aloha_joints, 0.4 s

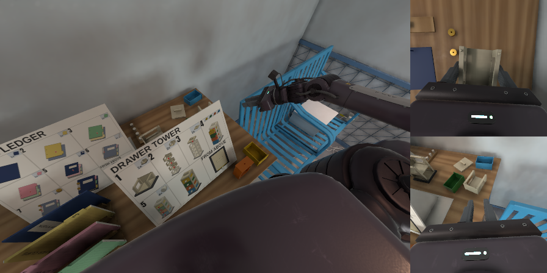R joints 99 105 -117 105 -28 20 -116, 481 -439 168, 67 42 -62, 53 -85 0, 22. L joints 93 72 -103 69 -80 -16 1, 459 621 134, -2 35 -94, 100 6 0, 77. Torso joints 752. Base. Camera 118 -33 651, 49 -26 -83, -47 -88 0
[1.618, 1.264, -1.804, 1.211, -1.395, -0.276, 0.011, 0.70, 1.725, 1.828, -2.033, 1.829, -0.486, 0.357, -2.033, 0.20, 0.752, 0.000, 0.000, 0.000]

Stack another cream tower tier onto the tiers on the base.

[1.747, 1.512, -1.704, 1.567, -1.383, -0.332, -0.585, 0.61, 1.726, 1.826, -2.034, 1.828, -0.486, 0.356, -2.032, 0.20, 0.752, 0.000, 0.000, 0.000]
